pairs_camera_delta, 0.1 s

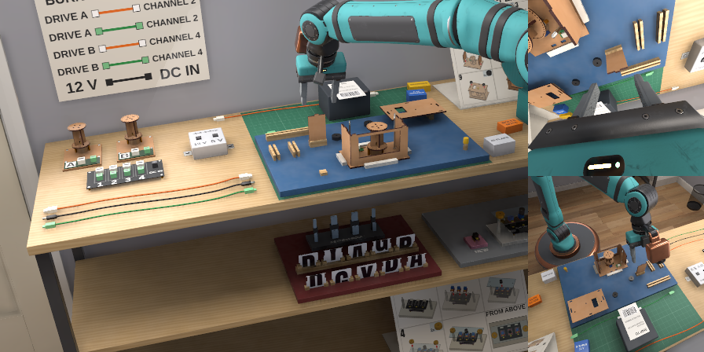R 134 -190 1686, 1 66 75, -99 10 -7, 62. Camera 808, -8 -87 -48

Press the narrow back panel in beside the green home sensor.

position x=-6 y=+10 z=+14 rotation rx=+1.6 ry=-3.7 rz=-3.7
